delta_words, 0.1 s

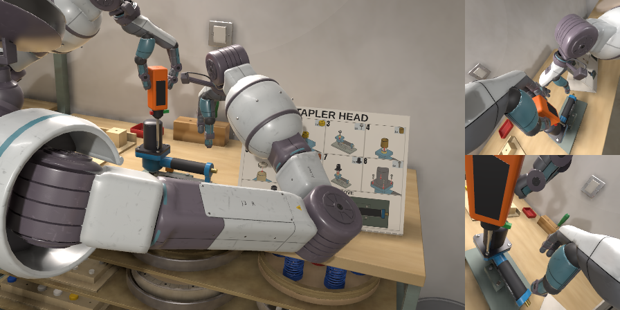R -44 430 1243, -3 100 4, -15 -5 99, 75, tips 21 10 154, 34 105 155, 9 106 155. L -174 285 1205, -1 100 -2, -81 -2 -59, 35, tips 21 -29 153, 33 -84 154, 9 -86 154. Base. Camera 594, 2 37 93, 100 -6 0

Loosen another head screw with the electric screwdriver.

R right 0 open 1t500500500i500500500m500501500 L left 1 down 4 close 15t505456483i498522493m499522492 B500500500
